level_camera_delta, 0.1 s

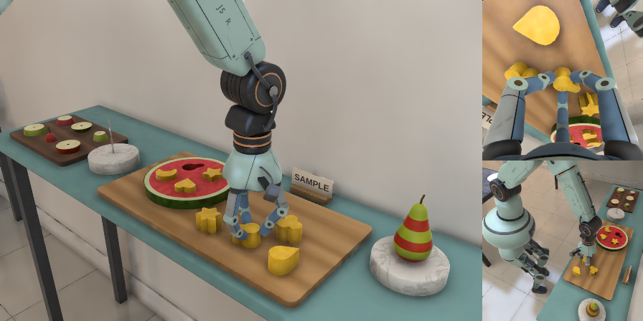R 16 439 640, 0 100 0, -98 0 22, 28, tips 0 -21 146, 19 11 147, -19 11 147. Base. Camera 489, 0 44 90, 100 0 0

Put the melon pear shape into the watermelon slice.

R500483500500500500485t500507497i491495496m509495496 B500500500
